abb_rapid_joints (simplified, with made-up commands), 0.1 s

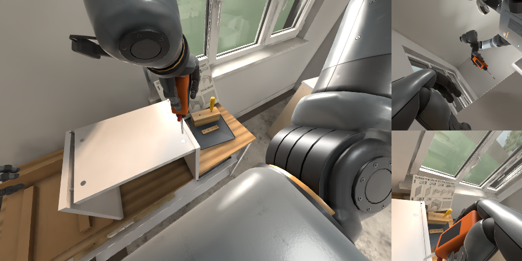R joints 132 80 -92 132 -81 106 -63, 361 -150 1295, 2 -3 -100, 68 -73 4, 35, tips 11 19 122, 26 69 125, 6 72 126, -14 61 121. L joints 42 79 -79 67 15 98 53, 491 335 1117, 3 -86 -50, -1 50 -86, 49, tips 17 -14 123, 27 -80 125, 6 -80 124, -13 -40 67. Torso joints 768. Base. Head -33 54. Camera 112 -39 1519, 50 -32 -80, -54 -84 0
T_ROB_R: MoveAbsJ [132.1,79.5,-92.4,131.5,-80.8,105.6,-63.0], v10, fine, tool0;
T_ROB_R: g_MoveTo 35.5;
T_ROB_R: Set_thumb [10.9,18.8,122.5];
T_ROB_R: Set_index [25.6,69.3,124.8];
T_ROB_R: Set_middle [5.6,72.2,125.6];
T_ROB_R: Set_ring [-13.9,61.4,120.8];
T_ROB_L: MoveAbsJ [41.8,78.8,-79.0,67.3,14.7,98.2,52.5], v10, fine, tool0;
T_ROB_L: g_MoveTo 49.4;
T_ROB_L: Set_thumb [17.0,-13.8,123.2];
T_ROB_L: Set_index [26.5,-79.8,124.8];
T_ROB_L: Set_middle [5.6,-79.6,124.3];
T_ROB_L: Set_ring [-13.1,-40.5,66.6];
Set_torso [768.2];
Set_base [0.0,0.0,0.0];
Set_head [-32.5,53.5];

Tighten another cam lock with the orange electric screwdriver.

T_ROB_R: MoveAbsJ [131.3,79.1,-92.5,133.4,-80.8,105.0,-60.3], v100, fine, tool0;
T_ROB_R: g_MoveTo 20.7;
T_ROB_R: Set_thumb [16.9,51.6,112.7];
T_ROB_R: Set_index [23.5,47.1,117.1];
T_ROB_R: Set_middle [5.6,57.9,121.2];
T_ROB_R: Set_ring [-13.4,61.4,120.8];
T_ROB_L: MoveAbsJ [41.8,78.7,-79.0,67.1,14.7,98.3,52.5], v10, fine, tool0;
T_ROB_L: g_MoveTo 49.5;
T_ROB_L: Set_thumb [16.9,-13.5,123.2];
T_ROB_L: Set_index [26.4,-80.0,124.8];
T_ROB_L: Set_middle [5.6,-79.2,124.3];
T_ROB_L: Set_ring [-13.2,-40.5,66.7];
